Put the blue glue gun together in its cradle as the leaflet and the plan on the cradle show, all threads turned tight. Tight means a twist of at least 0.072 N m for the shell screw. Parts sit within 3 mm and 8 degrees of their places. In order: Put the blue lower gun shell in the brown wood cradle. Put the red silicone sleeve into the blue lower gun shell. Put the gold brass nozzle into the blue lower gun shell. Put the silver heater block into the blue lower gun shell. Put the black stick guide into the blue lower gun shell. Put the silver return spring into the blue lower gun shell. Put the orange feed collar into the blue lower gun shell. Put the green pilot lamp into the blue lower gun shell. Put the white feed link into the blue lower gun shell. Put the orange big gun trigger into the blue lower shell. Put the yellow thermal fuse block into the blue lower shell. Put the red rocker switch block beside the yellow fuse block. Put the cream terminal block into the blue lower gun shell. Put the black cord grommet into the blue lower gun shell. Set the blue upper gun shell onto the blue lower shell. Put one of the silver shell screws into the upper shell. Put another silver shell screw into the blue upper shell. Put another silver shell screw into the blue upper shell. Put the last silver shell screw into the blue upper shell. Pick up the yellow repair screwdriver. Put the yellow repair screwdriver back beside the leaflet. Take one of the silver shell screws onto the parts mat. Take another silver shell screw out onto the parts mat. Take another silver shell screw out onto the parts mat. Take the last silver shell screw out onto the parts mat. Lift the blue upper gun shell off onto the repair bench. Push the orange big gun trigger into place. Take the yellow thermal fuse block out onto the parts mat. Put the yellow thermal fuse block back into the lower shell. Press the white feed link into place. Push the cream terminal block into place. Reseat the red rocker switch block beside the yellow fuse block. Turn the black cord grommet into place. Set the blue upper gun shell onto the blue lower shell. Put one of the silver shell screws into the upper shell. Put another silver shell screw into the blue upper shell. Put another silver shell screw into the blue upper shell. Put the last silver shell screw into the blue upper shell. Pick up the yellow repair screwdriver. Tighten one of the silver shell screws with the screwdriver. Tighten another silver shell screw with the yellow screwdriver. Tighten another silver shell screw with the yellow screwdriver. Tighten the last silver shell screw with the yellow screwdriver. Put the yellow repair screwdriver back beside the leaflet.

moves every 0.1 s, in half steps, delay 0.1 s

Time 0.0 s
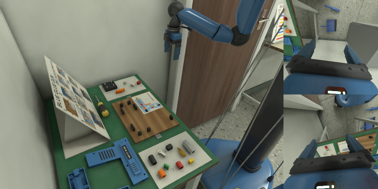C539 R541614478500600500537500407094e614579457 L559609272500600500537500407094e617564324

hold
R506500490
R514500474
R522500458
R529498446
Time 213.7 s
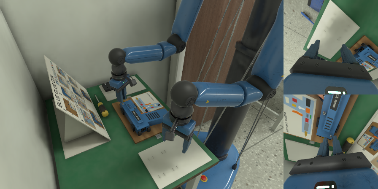C539 R475646422500600500447500415018e543591464 L530639349500600500422500562070e604595377

R498518498
R500516500
R500514500
R502512500
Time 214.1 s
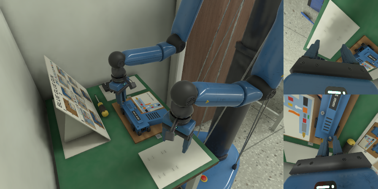C539 R475650421500600500447500415018e543591464 L530638349500600500422500562070e604595377

R500506500
hold
hold
R500498500500500500482
hold
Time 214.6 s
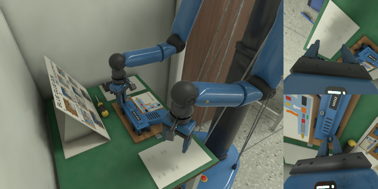C539 R475652421500600500447500415018e543591464 L530638349500600500422500562070e604595377

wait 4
R500500500
hold
hold
hold
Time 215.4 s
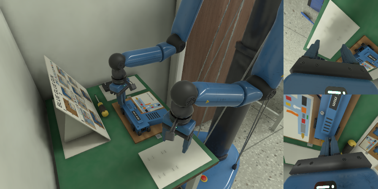C539 R475652421500600500447500415008e542591464 L530638349500600500422500562070e604595377

hold
R498500500
hold
hold
R498500498
hold
hold
R496500498
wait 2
R496500498500502502500
hold
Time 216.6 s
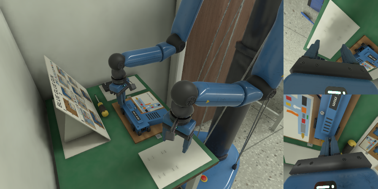C539 R475652421501600500447500415008e542591463 L531638349500600500422500562070e604595377

hold
R496498498
R496496498
hold
R496494498
R496492498
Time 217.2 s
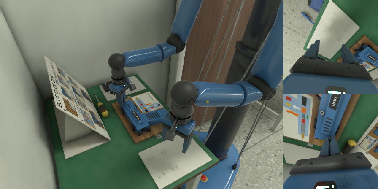C539 R475652421501600500446500416008e542591463 L530638349500600500422500562070e604595377

R496492498
hold
hold
hold
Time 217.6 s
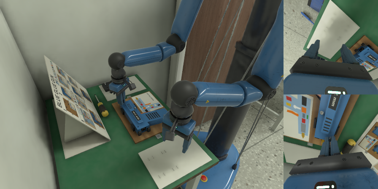C539 R474651421500600500446500416008e542591463 L530638349500600500422500562070e604595377

R500496500
hold
R502498500
R502496500
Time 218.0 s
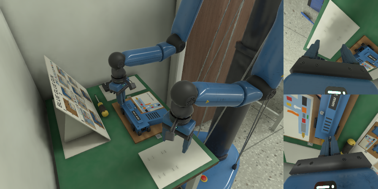C539 R474651421500600500446500416008e542591464 L530638349500600500422500562070e604595377

R502494502
R502494502
R502492500
R500490500
